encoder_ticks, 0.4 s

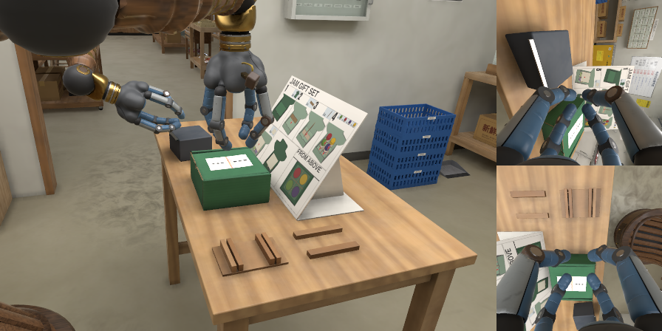R joints 40 89 -89 97 87 -90 -78, 721 -169 223, 3 0 -100, -71 71 -2, 50, tips 0 -35 179, 35 0 179, 0 34 179, -35 0 179. L joints 52 89 -132 138 -9 -84 -19, 644 213 149, 90 1 -43, 29 71 64, 22, tips 0 21 179, 21 0 179, 0 -21 179, -21 0 179. Torso joints 330. Base. Camera 512 -891 505, 29 86 -42, 95 -30 4
2501,3059,1039,3156,3043,1020,1166,50,0,-35,179,35,0,179,0,34,179,-35,0,179,2635,3062,545,3620,1941,1091,1828,22,0,21,179,21,0,179,0,-21,179,-21,0,179,330,0,0,2048

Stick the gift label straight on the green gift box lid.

done
